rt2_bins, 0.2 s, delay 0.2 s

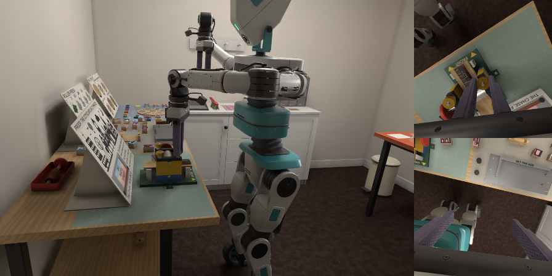R 262 -216 1196, 0 0 -100, 0 -100 0, 128. L 465 204 968, -1 0 -100, 46 89 0, 25. Base. Camera 655 1122 1327, -29 -91 -31, -96 29 5

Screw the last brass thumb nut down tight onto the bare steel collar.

0 128 128 128 128 128 128 0 128 128 128 128 128 128 171 128 128 128
